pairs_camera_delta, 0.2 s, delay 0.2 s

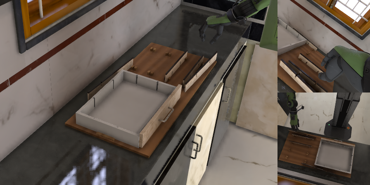R 305 -233 1797, -25 78 58, -92 -38 11, 21, tips 15 29 124, 21 65 125, 4 65 125, -12 66 122. Base. Camera 1017, 5 -82 -57

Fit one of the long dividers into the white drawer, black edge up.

position x=-4 y=+36 z=+26 rotation rx=-0.4 ry=+0.1 rz=-0.7 thumb thumb_x=+0 thumb_y=+0 thumb_z=+0 index index_x=+0 index_y=-1 index_z=+0 middle middle_x=+0 middle_y=+0 middle_z=+0 ring ring_x=+0 ring_y=+0 ring_z=+0
